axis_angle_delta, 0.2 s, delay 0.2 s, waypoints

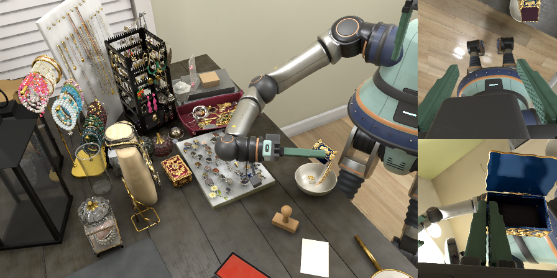R 435 -128 136, -46 89 0, -55 -28 -79, 2. L 348 7 392, 0 0 -100, 0 -100 0, 80. Camera 1094 92 775, -57 -50 -65, -61 79 -7

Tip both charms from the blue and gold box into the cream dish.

right position: -1.0 0.2 0.5; rotation: -0.23 -0.97 0.00 8.8; gripper: 0.0
left position: 0.0 0.0 0.0
